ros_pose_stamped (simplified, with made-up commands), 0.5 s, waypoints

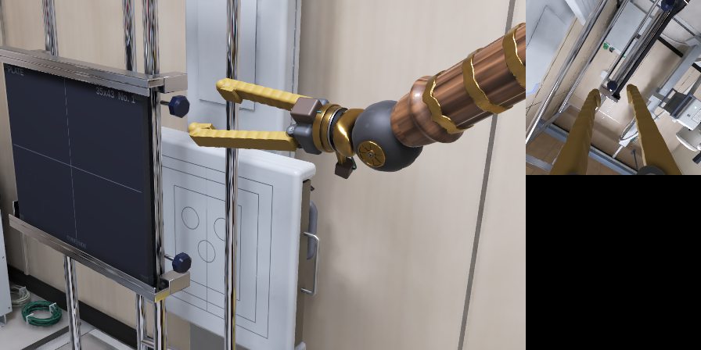R 677 441 1341, 74 67 -7, -53 52 -66, 70. Camera -338 512 1584, 94 -14 -33, -14 -99 3
pose: {position: {x: 0.6775, y: 0.4411, z: 1.3415}, orientation: {x: -0.488, y: 0.545, z: 0.001, w: 0.682}}
gripper: {position: 0.0702}

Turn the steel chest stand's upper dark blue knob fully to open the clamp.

pose: {position: {x: 0.7054, y: 0.4615, z: 1.3367}, orientation: {x: -0.451, y: 0.547, z: 0.041, w: 0.704}}
